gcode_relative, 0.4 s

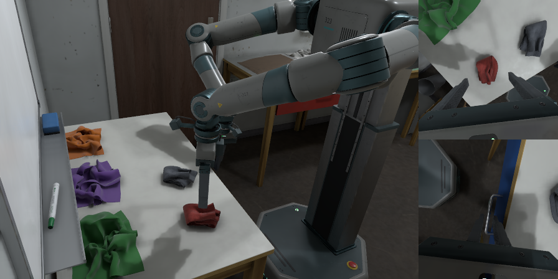R 502 -131 741, 17 0 -99, 99 0 17, 26. L 674 154 892, 0 0 -100, -46 -89 0, 118. Base. Camera 998 811 1469, -39 -78 -49, -90 42 5

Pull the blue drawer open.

T1 G91 G1 X2.4 Y0.0 Z-13.0
